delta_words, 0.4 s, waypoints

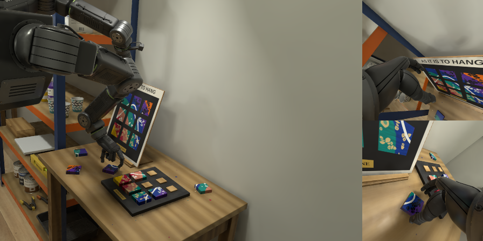R -219 568 1084, 0 100 0, 96 0 -28, 66, tips 12 0 104, 20 79 105, 5 78 105, -8 34 55, -18 33 50. L -206 235 1245, 0 100 0, 2 0 -100, 65, tips 12 0 105, 20 -78 105, 5 -78 105, -8 -34 55, -18 -33 50. Base. Camera 607, 4 31 95, 99 -11 0

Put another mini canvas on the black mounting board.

R left 1 down 13 away 1 ccw 1 open 1t500500500i500500500m500500500r500500500l500500499 L close 1t500500500i500500500m500500500r500500499l500500500 B500500500
